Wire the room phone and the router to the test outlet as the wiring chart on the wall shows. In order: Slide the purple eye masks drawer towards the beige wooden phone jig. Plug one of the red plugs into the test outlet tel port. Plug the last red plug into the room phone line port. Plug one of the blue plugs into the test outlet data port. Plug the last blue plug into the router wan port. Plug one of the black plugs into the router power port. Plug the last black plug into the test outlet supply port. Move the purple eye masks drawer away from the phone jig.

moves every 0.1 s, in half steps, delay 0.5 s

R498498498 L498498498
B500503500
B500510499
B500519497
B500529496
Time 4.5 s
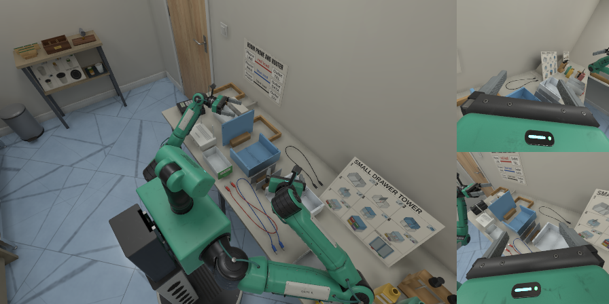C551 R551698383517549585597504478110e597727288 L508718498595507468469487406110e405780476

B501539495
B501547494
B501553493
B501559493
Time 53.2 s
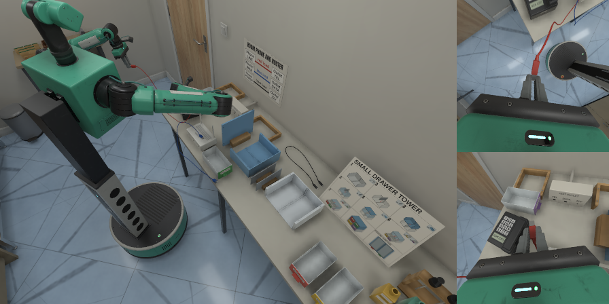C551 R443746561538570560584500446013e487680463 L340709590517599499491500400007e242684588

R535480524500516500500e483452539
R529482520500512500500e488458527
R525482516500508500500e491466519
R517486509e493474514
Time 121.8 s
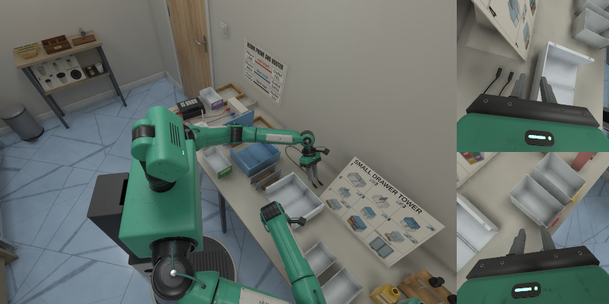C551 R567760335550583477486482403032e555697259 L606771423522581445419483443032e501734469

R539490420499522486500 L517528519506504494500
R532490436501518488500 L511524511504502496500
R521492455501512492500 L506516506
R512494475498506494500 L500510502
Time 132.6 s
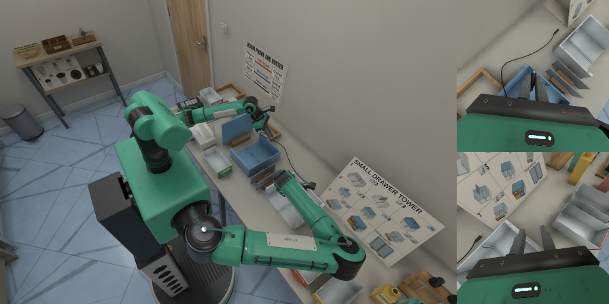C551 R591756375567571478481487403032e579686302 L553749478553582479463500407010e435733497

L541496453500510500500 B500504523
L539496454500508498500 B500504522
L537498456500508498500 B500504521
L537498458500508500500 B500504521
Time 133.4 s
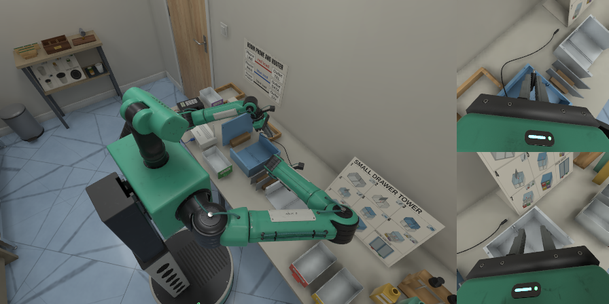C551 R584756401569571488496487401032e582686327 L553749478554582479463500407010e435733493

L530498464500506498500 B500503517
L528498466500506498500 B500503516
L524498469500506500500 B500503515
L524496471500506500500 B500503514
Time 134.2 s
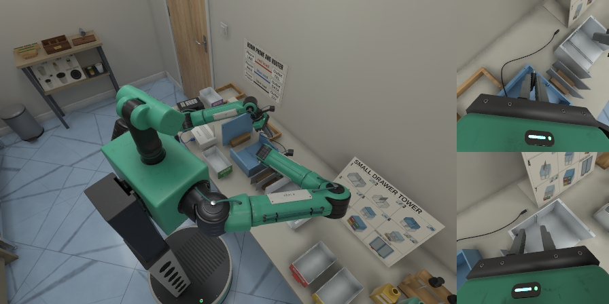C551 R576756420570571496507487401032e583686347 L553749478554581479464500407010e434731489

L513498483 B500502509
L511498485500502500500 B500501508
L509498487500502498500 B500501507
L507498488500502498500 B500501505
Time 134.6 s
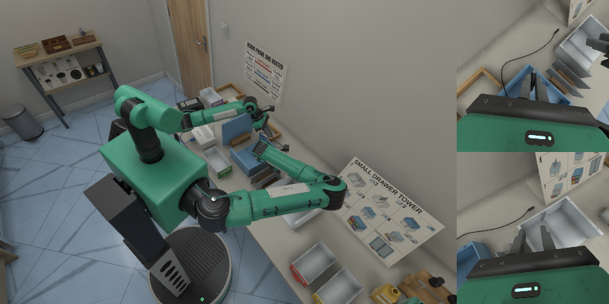C551 R572756427570571499511487401032e582686354 L553749478553582479463500407010e434731487

L505498490500502500500 B500501504
L503496492 B500500503
L500496496
L500498498
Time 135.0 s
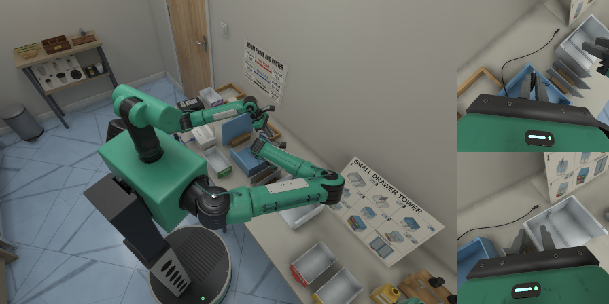C551 R570756432570571501514487402032e582686359 L553749478553582479464500407010e434730486

hold
hold
R498498500500502500506
R510498501502508500500
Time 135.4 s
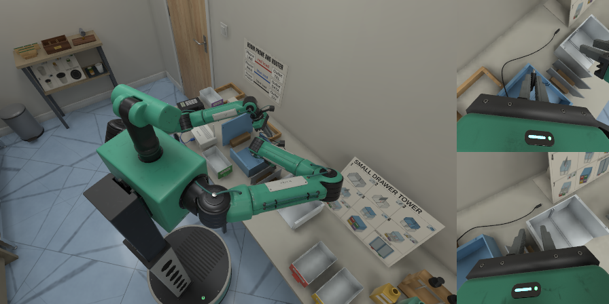C551 R569756434570571502515487402032e582686361 L553749478554582479464500407010e433729486

R526502502506518502500
R548508503510534505500
R568514504514550507500
R578522505514558507500
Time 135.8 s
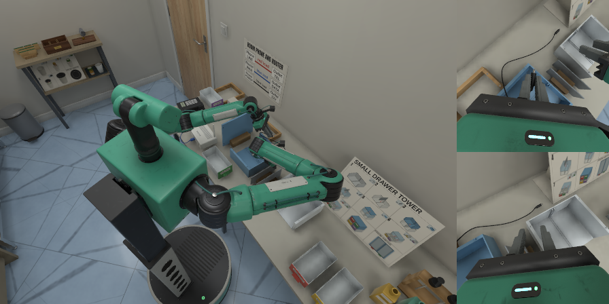C551 R569756434570571502515488402032e582686361 L553749478554582479464500407010e434729486

R580526505512562507500
R578532507508564507500
R574536507508562507500e483528541
R570548506508558507500e479532545
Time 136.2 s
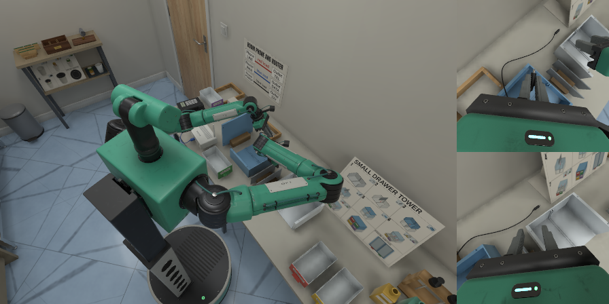C551 R575757434569572494501492400038e582688360 L553749478554582479464500407010e434729486

R562558504508552505500e475540546
R542564503506538502500e475538544
R524564502504524500500e475538539
R508546501502512500500
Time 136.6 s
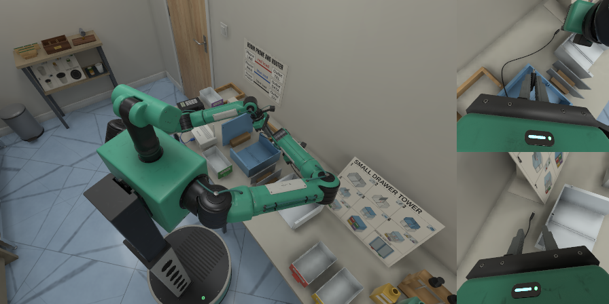C551 R593763435556578471455498411038e580694363 L553749478554582479464500407010e434729486

R500528500
R496512500
R498502500
hold
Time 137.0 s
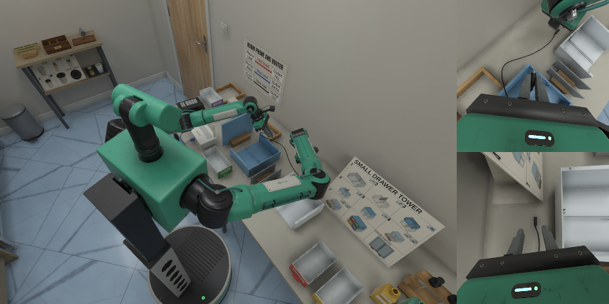C551 R607776436538581456424499434038e576701372 L553749478554582479464500407010e434729486

hold
hold
hold
R496496500
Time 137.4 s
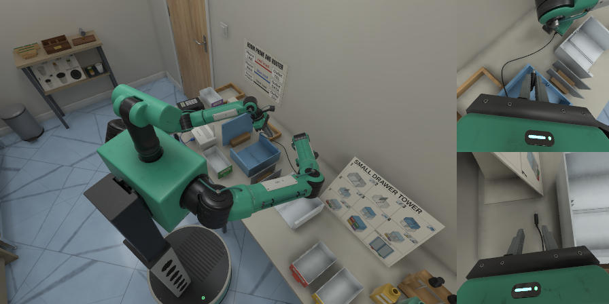C551 R608784436535582454421499439038e573705375 L553749478554582479464500407010e434729486

hold
R494496500
R496496500
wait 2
R503506492500504500500
R511518481500510500500
R520534469500516500500
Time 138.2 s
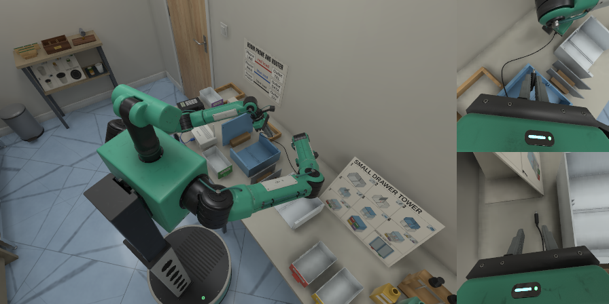C551 R608784437535582455421500438038e573705375 L553749478554582479464500407010e434729486

R522546463500520500500
R516544469502514498500
R507534480502506498500
R503522488
R498512494
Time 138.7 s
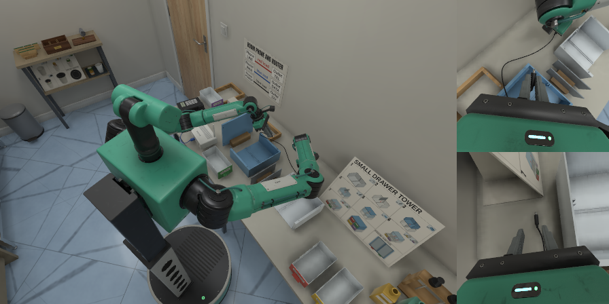C551 R610786435533582453419500441038e573706375 L553749478554582479464500407010e434729486

R496506496
hold
hold
hold
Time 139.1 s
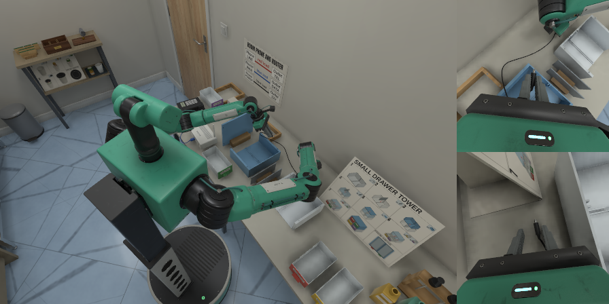C551 R614796429529582451413500450038e572711374 L553749478554582479464500407010e434729486

hold
R498498498500500500462
hold
hold
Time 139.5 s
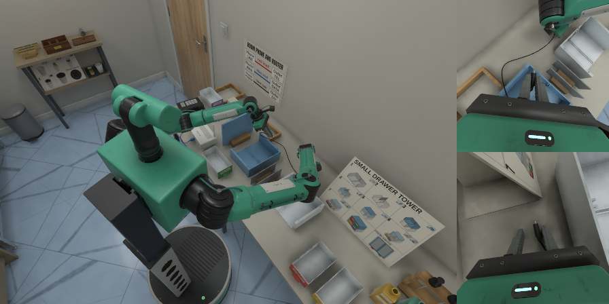C551 R614798428529582451413501450038e571712374 L553749478554582479464500407010e434729486

hold
R496490500 L498492498
R494476502 L498482498
R494448506 L498466498
R493420508 L496448500
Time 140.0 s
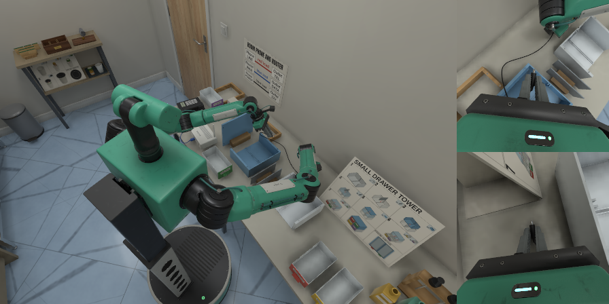C551 R614798428529582451413500450011e571712374 L553749478554582479464500407010e434729486

R491396511 L496428498
R489386513498498502500 L496416498500498500500
R489382515498496502500 L496408498500496500500
R487382513498496502500 L492406499500496500500
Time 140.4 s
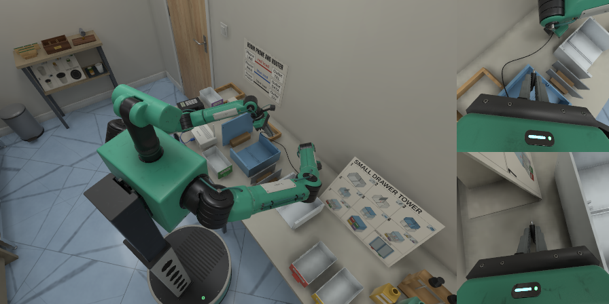C551 R614795428529582451413500450011e572711373 L553746478554582479464500407010e434729486

R487380511498494502500 L486406499500494500500e517458509
R485380513498492502500e506436506 L480406497498490500500e514464507
R483382513498490502500e503412508 L472410496498486500500
R481382511498486502500e499390512 L460416495500482500500e502482506
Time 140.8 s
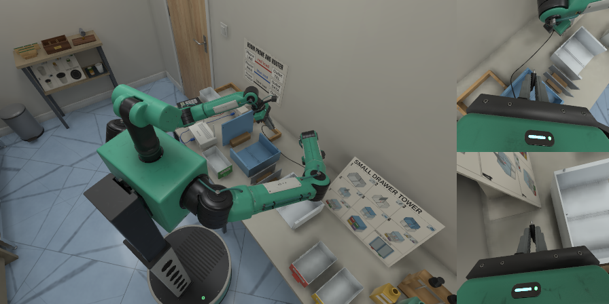C551 R613772431529582451414500449011e576701370 L553731478554582480465500406010e437722489

R479382509498480504500e493378508 L446428497500474500500e485476519
R476384506498476504500e486376505 L432446494500466500500e470480526
R470388502498466504500e485392491 L422466495500462500500
R466394500498454504500e490418471 L416486495500460502500
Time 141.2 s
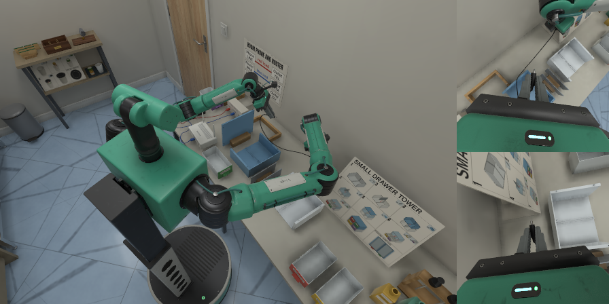C551 R610747434531582452417498444011e579688368 L551710478555582483471499404010e439713491

R464412494500444500500e501450454 L414500494500460502500
R463434490504438498500e506466438 L416508493502462502500e440490530
R461456485508434497500 L414514492502464502500e425466543
R459470483510432497500 L410518494500466502500e421462541
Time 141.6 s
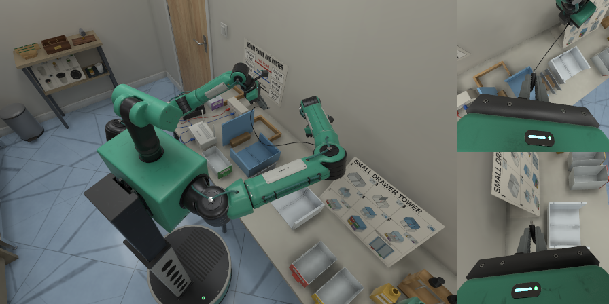C551 R606721436537582457428496431011e579662368 L538696477558581496493500400010e436708496

R457482481512432499500 L410520492498470502500e428470531
R457490477512432501500e514530401 L410520492498474502500e426466527
R452498473508430503500 L408518492498478502500e418460527
R442506466502428500500 L406516494498480500500e419464519
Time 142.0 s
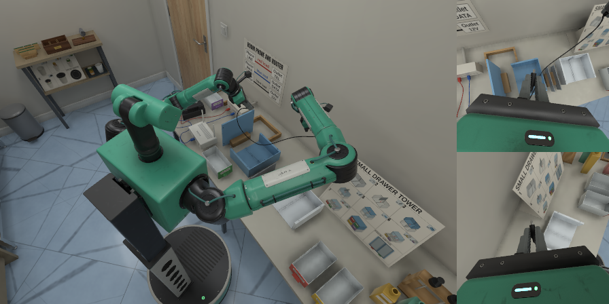C551 R599704435552582478465497406011e578648356 L520697476556581514522501403010e425709501

R428508459498432498500 L410512492500486500500e425484513
R417508451494442498500 L416510493500492502500e435492506
R417508451494458498500 L428506495498494502500e433478506
R427506455496476498500 L442504496e442474502
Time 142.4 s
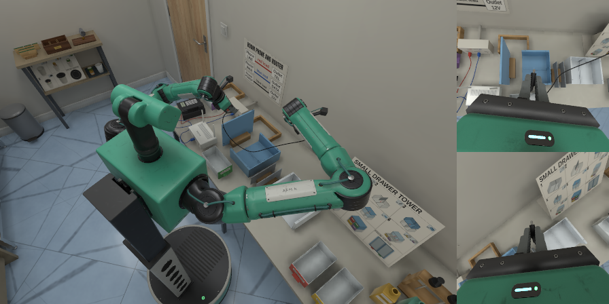C551 R589701431556582514517505402011e581649335 L501701475552581525543500410010e409701508

R444502466496488498500 L456502495e456486501
R463500478 L470500496
R481500487 L484500499
L494500500
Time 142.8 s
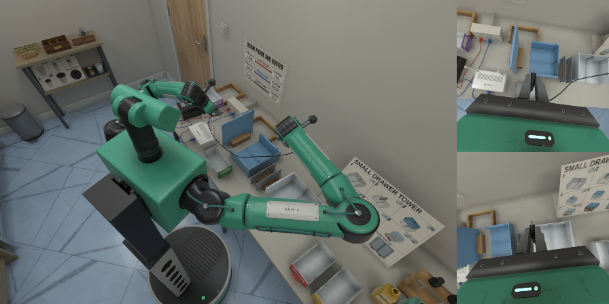C551 R574703421545582536560502420011e580656315 L483703473550581530552500414010e392696512

hold
R498498498
hold
L496498498
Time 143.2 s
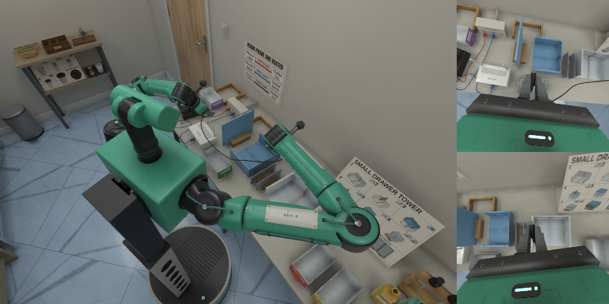C551 R563703415543582539567500426011e579658309 L474704473549582530552500415010e382692512

hold
L496500500
L496500500
hold
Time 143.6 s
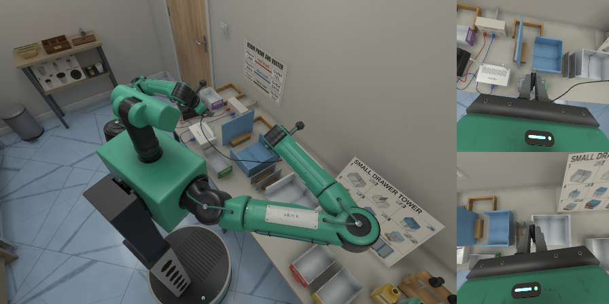C551 R563704415543582538567500425011e579658309 L474704473549582530552500415010e381692512

hold
hold
hold
B500501500
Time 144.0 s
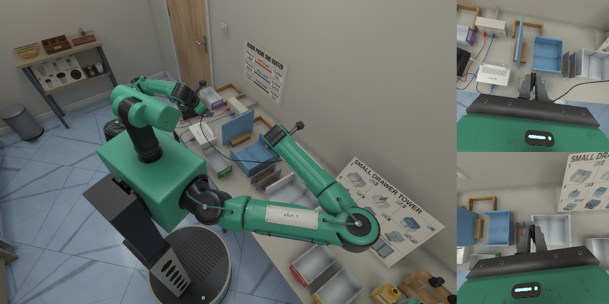C551 R563704415543582538567500425011e579658309 L474704473549582530552500415010e381692512

B500506499
B501513498
B502521497
B502528496
B502536494
B502542493
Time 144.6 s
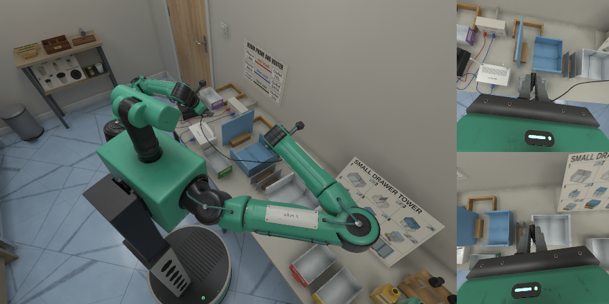C551 R563704415543582538567500425011e579658309 L474704473549582530552500415010e381692512

B503549493
B504554492
B504559491
B504562490
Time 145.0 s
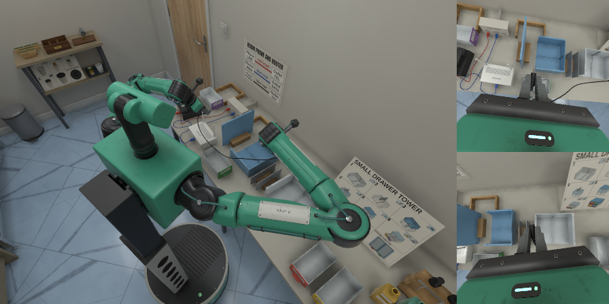C551 R557704419543582538566500425011e573657314 L469704478549582530552500414010e375692519

B504565490
B504568490
B505570489
B505570489
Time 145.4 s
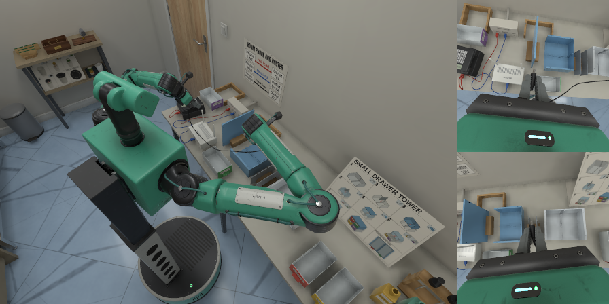C551 R543704430544582537564500423011e556657325 L456704491550582528550500413010e363692534

B505570489
B505570489
B504567490
B504564490
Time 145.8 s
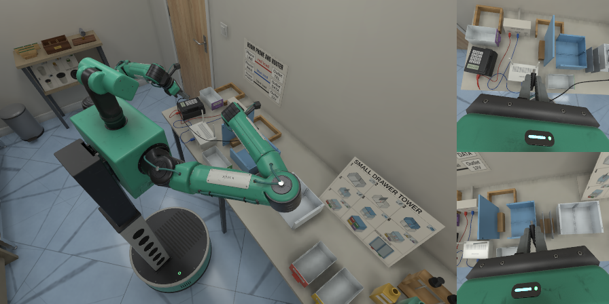C551 R524704446545582536562500421011e533658340 L438704510551582527547500412010e348692555

B504560491
B504556491
B503551492
B503545493
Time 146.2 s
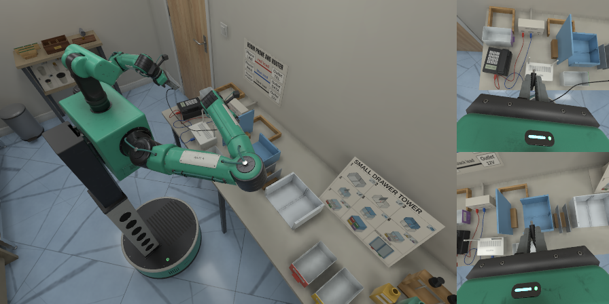C551 R503703464546582534559500419011e510658357 L421704530552582525544500410010e332692578

B503539494
B502532495
B501525496
B501517498
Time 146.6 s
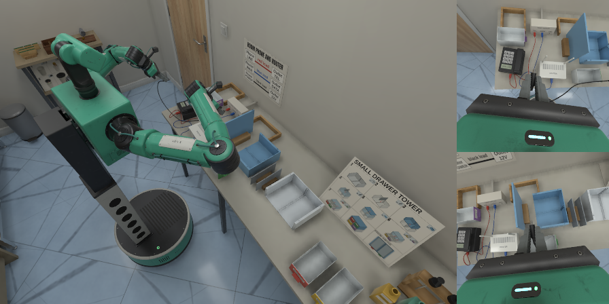C551 R486703480548582532557500418011e490658373 L405704549553582523541499409010e318692599

B501509499
hold
hold
hold
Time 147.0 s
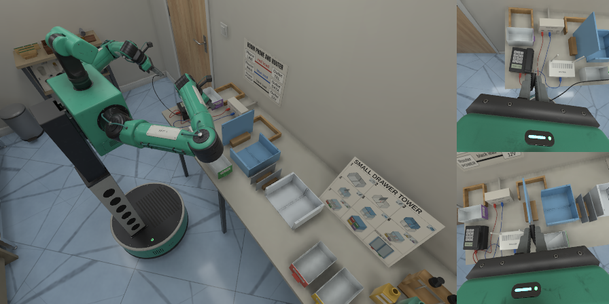C551 R475703491548582531555500417011e477658383 L396704561553582522539499408010e310692613

hold
hold
hold
hold
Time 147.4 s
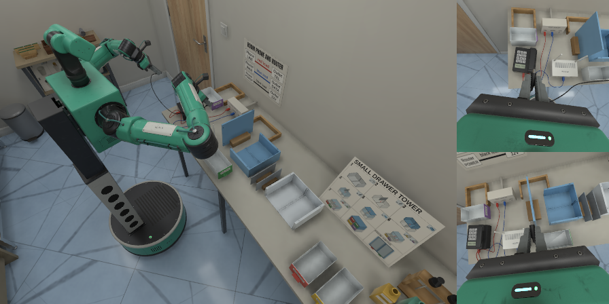C551 R472703494548582531555500416011e473658386 L393704565553582522539499408010e307692617

R501510508 L498504498
R507524518 L498510496500502500500
R514544539 L500520496
R520562555 L500530496500504500500
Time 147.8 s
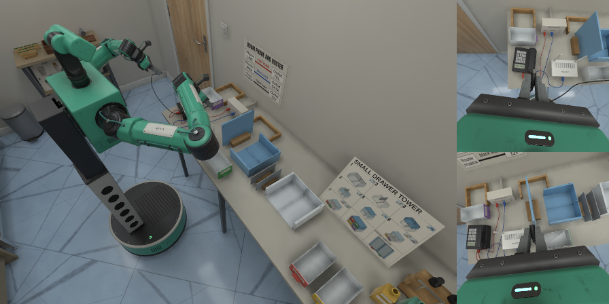C551 R473703493548582532555500416011e473658386 L394704564553582522539500408010e307692617

R524576566e525508576 L500542494500506500500
R524582570e525514580 L501552492500508500500
R524584570e523522584 L503558488500510498500
R526584570e521528582 L503562486500510498500
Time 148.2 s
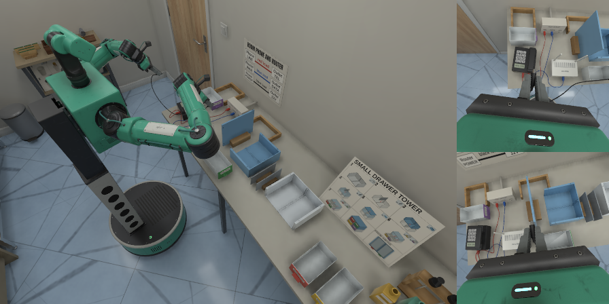C551 R474706495548582531555500416011e475658389 L394705564553582522539500408010e307693617

R528584570e517534581 L503564486500508500500
R528584570e511534585 L503564488500508500500
R528586570 L503564488500510500500
R526584570 L503564488500510500500
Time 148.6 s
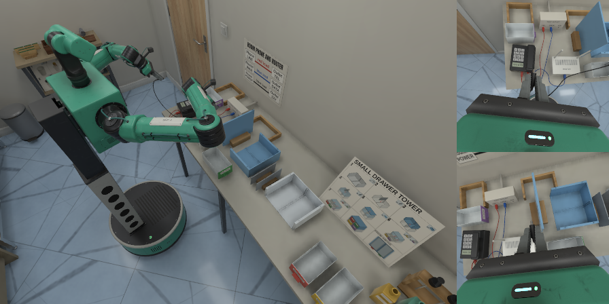C551 R479723509548582531555500416011e480660404 L394714563554582520535500406010e305698616

R526584568500498500500 L503564488500510500500
R528586568e495550580 L501564488500508500500e483526489
R528586568e489550579 L501558488500508498500e490510493
R528586566502498498500e485556579 L503554488500508498500e487524489
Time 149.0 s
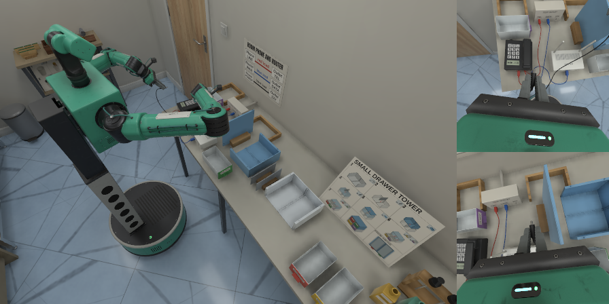C551 R486742525548582531555500416011e484666422 L396729560555582516528500404010e301707614

R528586562e481560571 L503546490500506500500
R528584558e475560571 L503538492500506500500
R525574546e476554559 L500530494
R520560533e477546547 L500524494500502500500
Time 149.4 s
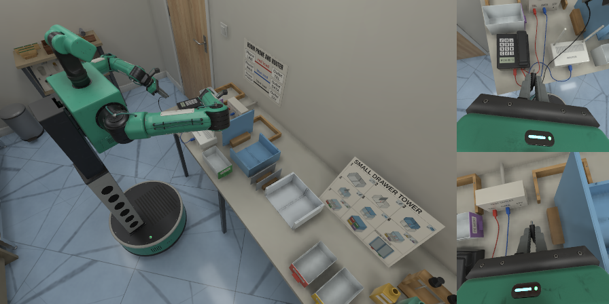C551 R492761540547582531556499417011e484677439 L397743558556582512521500402010e298714612

R513542517 L500516494500502500500
R509522509 L500506496
R502512502 L498504496
hold
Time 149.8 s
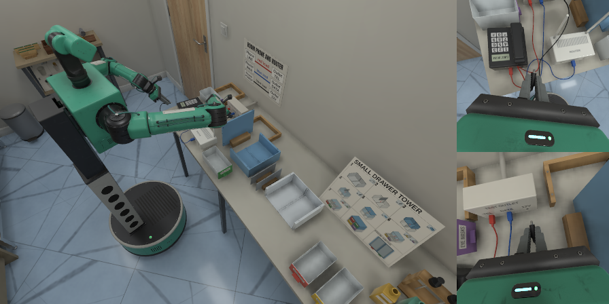C551 R498781554547582532556499417011e480689455 L397754556557582509516500401010e295719610

R500498498
hold
hold
hold
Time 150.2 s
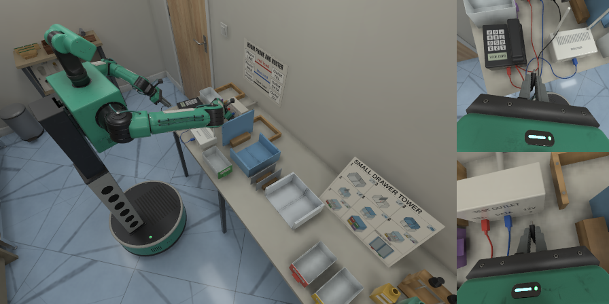C551 R502791559548582532556500417011e476696462 L398758555557582508515500401010e295720609

hold
hold
R500498496 L500498498
L502498496
R500498498
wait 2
R508506505
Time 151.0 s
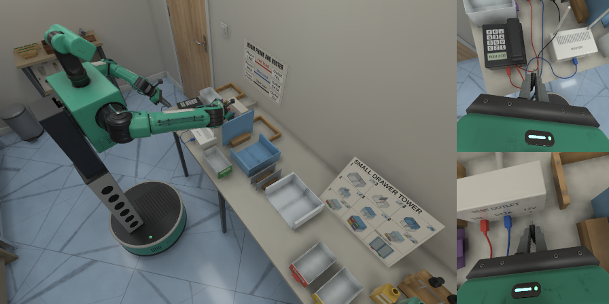C551 R502792559548582532556500417011e476697462 L398759555557582508515500401010e294721609

R517512511502500498500
R521510513
R521502513
R519496513
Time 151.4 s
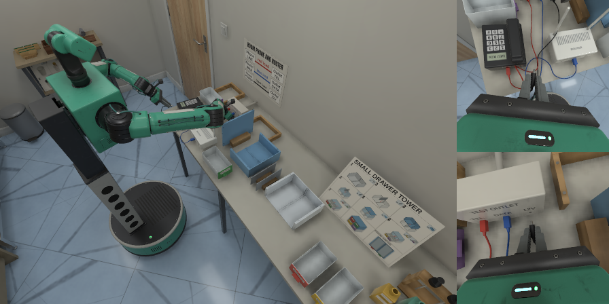C551 R502792559548582532556500417011e476697462 L398759555557582508515500401010e295721608

R517496511
R519496511
R521496513 L500500500
R519498511
